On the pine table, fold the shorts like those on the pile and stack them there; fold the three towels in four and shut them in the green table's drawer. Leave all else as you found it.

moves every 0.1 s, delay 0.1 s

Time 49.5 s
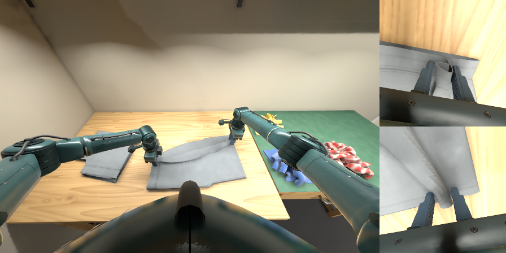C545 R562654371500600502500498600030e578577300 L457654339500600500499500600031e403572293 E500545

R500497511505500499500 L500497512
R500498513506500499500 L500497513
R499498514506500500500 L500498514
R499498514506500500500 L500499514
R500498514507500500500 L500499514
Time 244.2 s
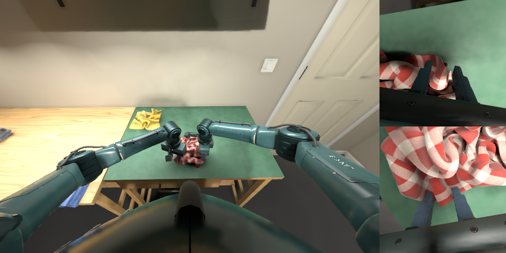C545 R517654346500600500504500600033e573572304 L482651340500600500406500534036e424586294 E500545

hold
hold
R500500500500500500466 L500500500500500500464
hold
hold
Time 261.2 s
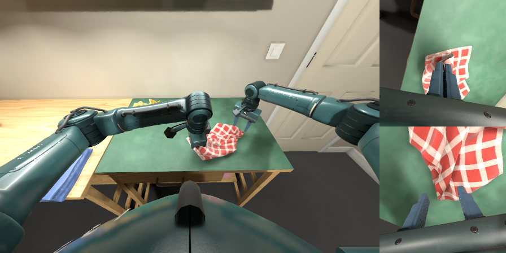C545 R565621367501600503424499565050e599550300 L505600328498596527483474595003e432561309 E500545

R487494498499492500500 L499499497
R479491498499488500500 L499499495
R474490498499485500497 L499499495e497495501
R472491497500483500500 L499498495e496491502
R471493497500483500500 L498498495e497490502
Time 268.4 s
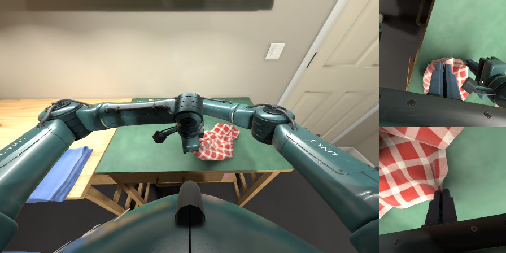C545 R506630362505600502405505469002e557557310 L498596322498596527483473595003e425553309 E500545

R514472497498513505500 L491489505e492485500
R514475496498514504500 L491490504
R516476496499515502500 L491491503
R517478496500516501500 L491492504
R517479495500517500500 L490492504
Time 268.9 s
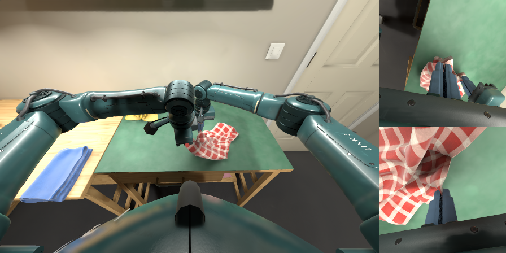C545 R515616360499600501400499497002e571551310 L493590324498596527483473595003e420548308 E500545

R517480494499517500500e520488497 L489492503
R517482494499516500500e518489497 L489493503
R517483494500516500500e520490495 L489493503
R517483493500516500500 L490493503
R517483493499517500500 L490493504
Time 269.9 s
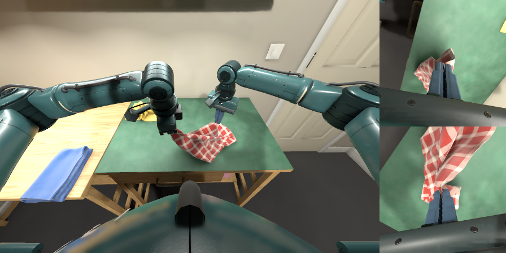C545 R532596352499600500418499557002e592542305 L483583328498596527483473595003e410544305 E500545

R510484492501516501500 L497492504
R509484492502515501500 L499492504502501500500
R508484493505514502500 L500492504504502500500
R506483494508513504500e519492488 L500491505505502501500
R506483494510513504500e519490487 L500490505506502501500
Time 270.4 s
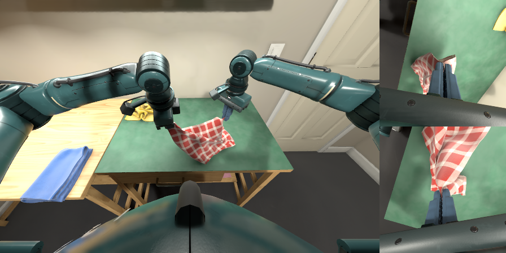C545 R537587348496599509438490578002e601539300 L482578330498595531485469594003e410542305 E500545

R507484494510513504500 L500491505506503501500
R507484494509513504500 L500491505506503501500
R506483494509513504500 L500490505506503501500
R506484493509513504500 L500490505505503501500
R506484493510512504500 L500490505505503501500
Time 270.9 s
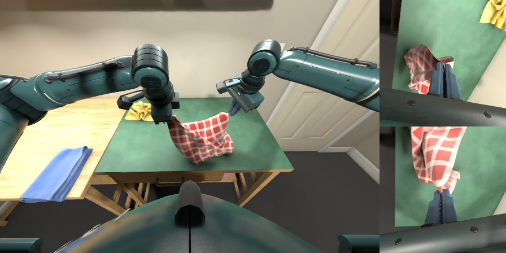C545 R541577344494595529461471587002e610535292 L482572333499591542491458590003e409538305 E500545

R505485493510512504500 L500490505506503501500
R504485492509513504500 L500490505506503501500
R504484492509513504500 L500489505506503501500
R504484492510513504500 L500488505506503501500
R504484491510513504500 L500489505506503501500
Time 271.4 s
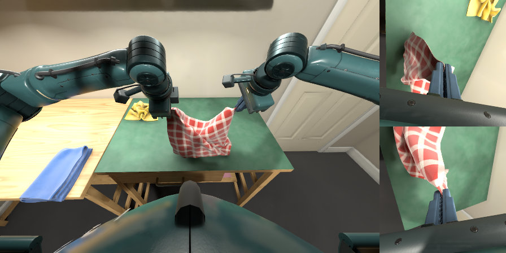C545 R543568340496588548485452586002e615533287 L482566336500586552497448586003e409535304 E500545

R503485492509512504500 L500490505506503501500
R502489494507509503500 L500492504504502501500
R501494496504506502500 L500495503503501500500
R500497498
hold
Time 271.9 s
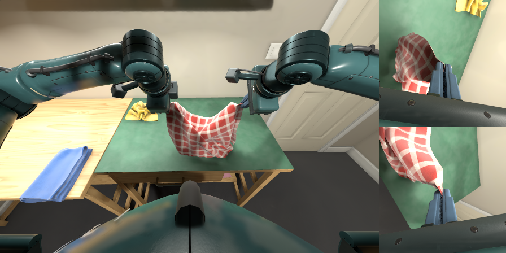C545 R544563337500582558500442582002e616532286 L482562338501582558500442582003e408534304 E500545

hold
hold
hold
R500500500501500500500
hold
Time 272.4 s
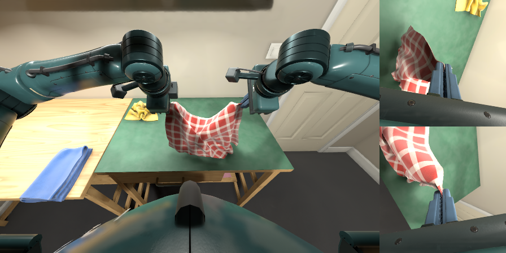C545 R544563337500581558500442581002e616532286 L482563338501582558499442582003e408534304 E500545

L501499500
R500497500e500494500 L501496500e500493500
R500490500e500487500 L500489500e499486499
R500482500e499482500 L499482500e500481500
R500476500e499478501 L499477500e500478500
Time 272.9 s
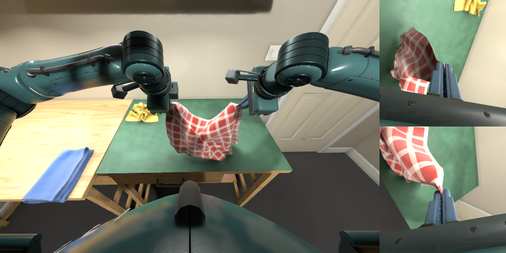C545 R544563337500581558500442581002e616532286 L482562338501582558500442582003e408533304 E500545

R500473500e499475501 L500473500e501475500
R500475500e499477501 L500475500e501476500
R500477500e499478501 L500477500e501478500
R500480500e500478500 L500480500e500479500
R500485500e500480500 L500485500e500482500
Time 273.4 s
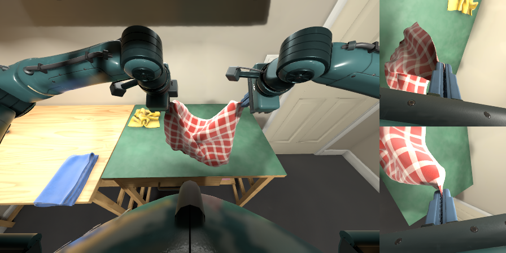C545 R544563337500581558500442581002e616531286 L482562337501582557500443582003e408533304 E500545

R500493500 L500493500e500491500
Le501498500
hold
hold
hold
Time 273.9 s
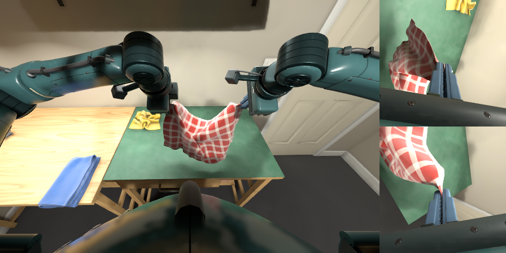C545 R544564337500581558500442581002e616532286 L482563338501582557500443582003e408533304 E500545

hold
hold
hold
hold
hold
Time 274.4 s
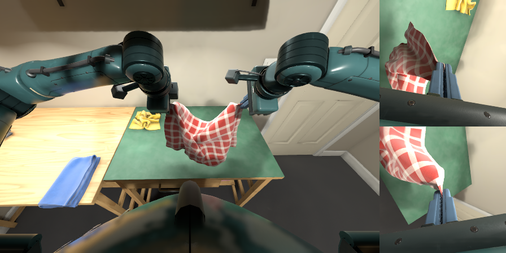C545 R544564337500581558500442581002e616532286 L482563338501582558500442582003e408533304 E500545

hold
hold
hold
hold
hold
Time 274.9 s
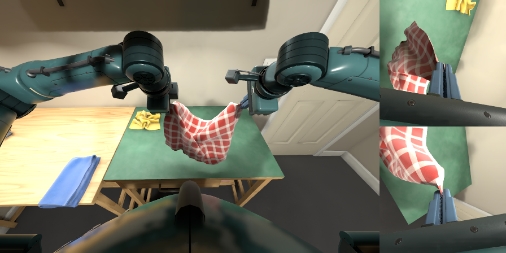C545 R544564337500581558500442581002e616532286 L482563338501582558500442582003e408533304 E500545

hold
hold
hold
hold
hold
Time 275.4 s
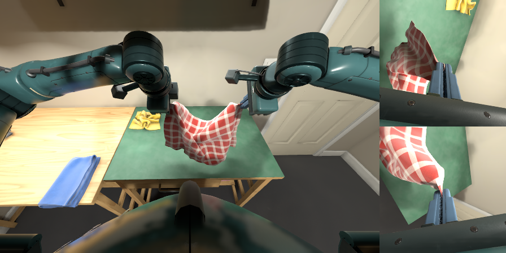C545 R544564337500581558500442581002e616532286 L482563338501582557500443582003e408533304 E500545

hold
hold
hold
hold
hold
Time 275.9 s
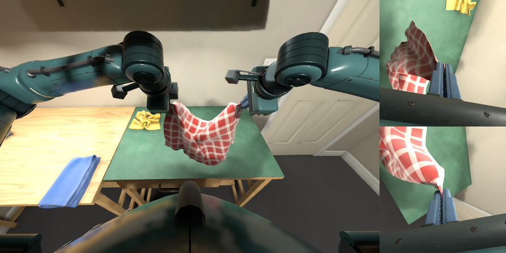C545 R544564337500581558500442581002e616532286 L482563338501582557500443582003e408533304 E500545

hold
hold
R504499500 L499500500
R509499500 L497500500
R514499501501500500500 L495500501501500501500
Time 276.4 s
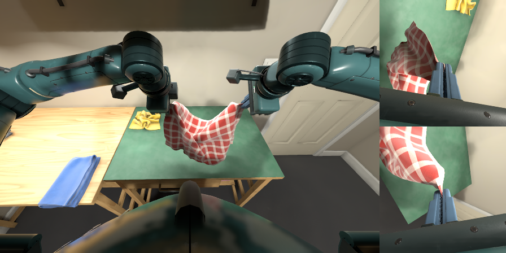C545 R546564337500581558500442581002e617532284 L482563338501582558499442582003e407534304 E500545

R518499501 L494499501
R519499501501501500500 L493499501502500500500
R519499501 L493500501
R519499502501500500500 L493500501501501500500
R519499502502500500500 L493500501502501501500
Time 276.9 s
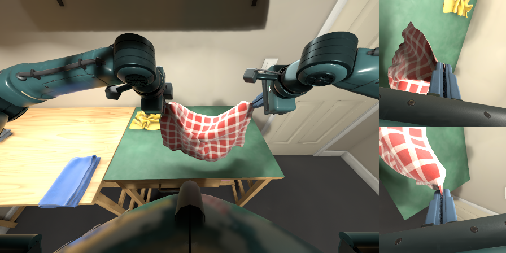C545 R556563338500580560500440580002e624534275 L478563338500580559500441580003e404534302 E500545

R519498501 L494500501
R518498501 L494500501501500500500
R514499501501500500500 L495500501
R509500501 L497500501501500500500
hold
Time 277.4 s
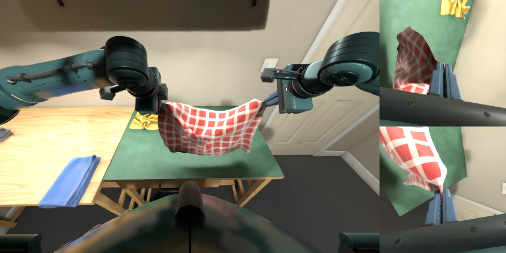C545 R565563338500579561500439579002e628535267 L475563339500579561501439579003e401534300 E500545

hold
hold
R500500500
hold
hold
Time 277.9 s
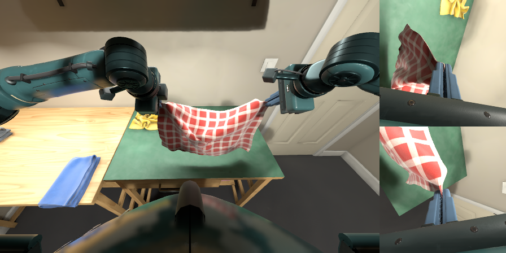C545 R565563338500579561500439579002e628535267 L475563339500579561501439579003e401534300 E500545

hold
hold
hold
hold
L499500500
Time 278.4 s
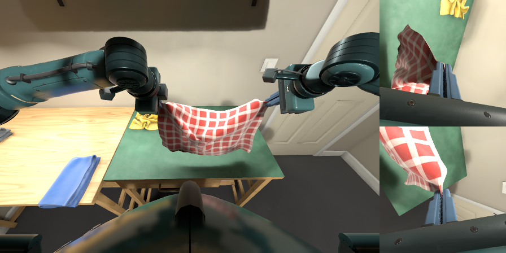C545 R565563338500579561500439579002e628535267 L475563339500579561501439579003e401534300 E500545

R502500500 L497500500
R504500500 L495500500
R506500500 L495499500
R506500500 L495499500
R505500500 L495500500
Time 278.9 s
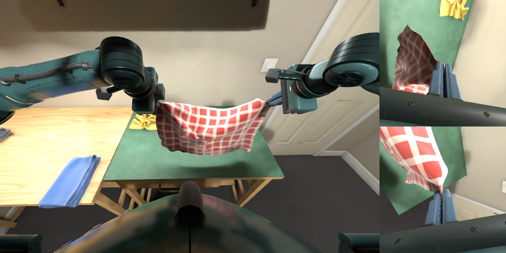C545 R567563338500579561500439579002e629535265 L473563339500579561501439579003e399535299 E500545

R505500500 L494500500
R505500500 L494500500
R505500500 L495500500
R505500500 L495500500
R505500500 L495500500
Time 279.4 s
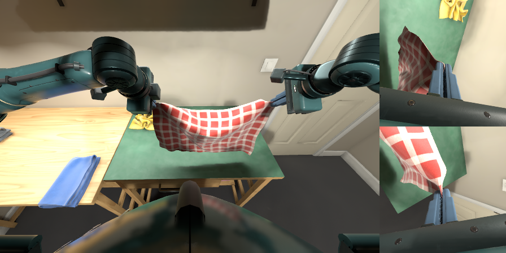C545 R570563338500579561500439579002e630536263 L470563339500579562501438579003e396535297 E500545

R505500500 L495500500
R506500500 L495500500
R506500500 L495500499
R505500500 L495500499
R505499500 L494500500
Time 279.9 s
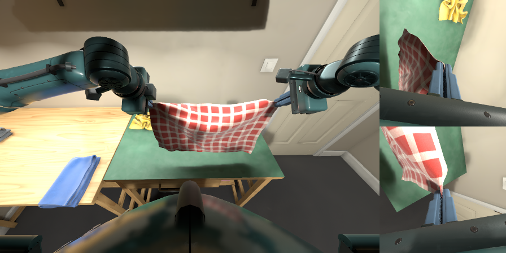C545 R573563338500579561500439579002e631536260 L467563339500579562501438579003e394535295 E500545

R505499500 L494500501
R506500500 L495500500
R506501500 L495500500
R505500500 L495500500
R505500500 L495500500
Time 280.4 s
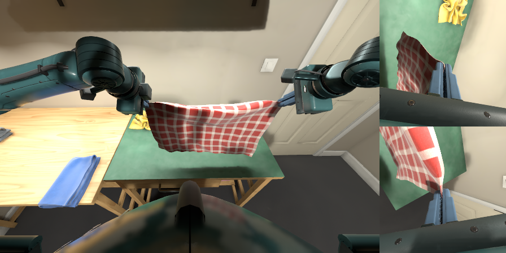C545 R576563338500579561500439579002e632537258 L464563339500579562501438579003e391536293 E500545

R505500500 L494500500
R505500500 L494500500500499500500
R506500500501501499500 L495500500
R500500500500500500500 L500500500500500500500
R498500500500500500500
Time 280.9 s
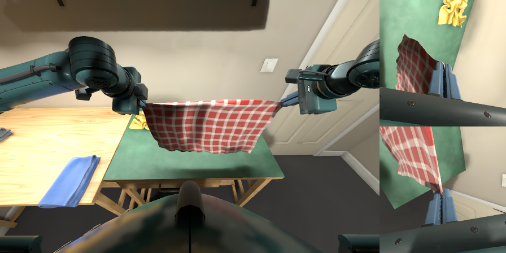C545 R577563338499579562500438579002e632537256 L462563339501579561500439579003e390536291 E500545

hold
hold
hold
hold
hold
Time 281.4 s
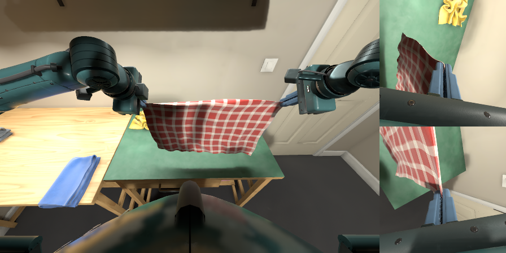C545 R577563339500579562500438579002e632537256 L462563339500579561500439579003e390536291 E500545

hold
hold
hold
hold
hold
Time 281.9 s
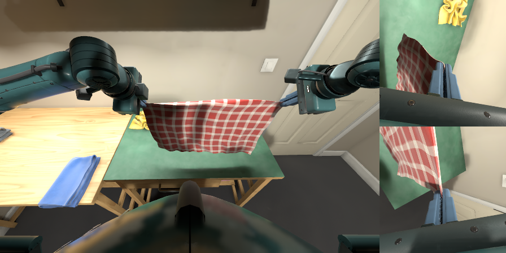C545 R577563339500579562500438579002e632537256 L462563339500579561500439579003e390536291 E500545

hold
hold
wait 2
R501500500500501499500 B498499500
B492494500
B482486500
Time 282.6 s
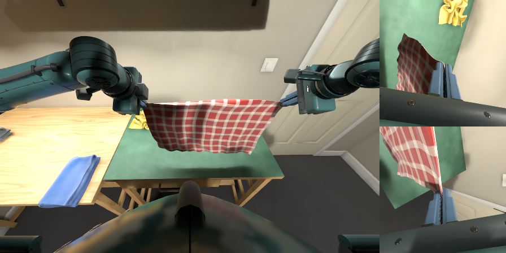C546 R577563338501579561500439579002e633537256 L462563339501579561500439579003e390536291 E500545

B473479500
B465474500
B460470500
B458468499
B459469499
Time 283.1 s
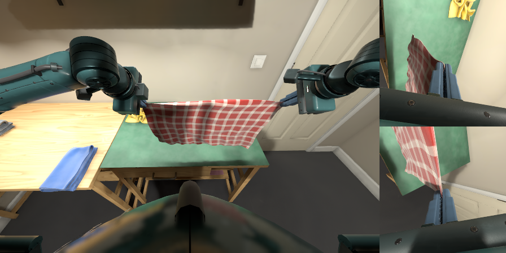C545 R577563339501579562500438579002e632537257 L462563339500579561500439579003e390536291 E500545

B462471500
B467474500
B474480500
B483487500
B492494500
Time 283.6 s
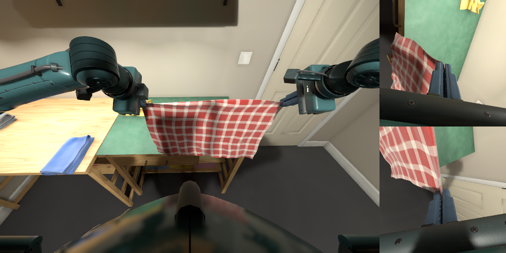C545 R577563339500579562500438579002e632537257 L462562339500579562500438579003e389536292 E500545

hold
hold
hold
hold
hold
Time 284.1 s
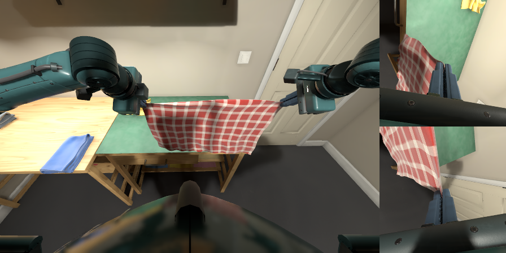C545 R577563339501579562500438579002e632537257 L462563339500579561500439579003e390536291 E500545

hold
R500500500 L500500500
hold
hold
hold
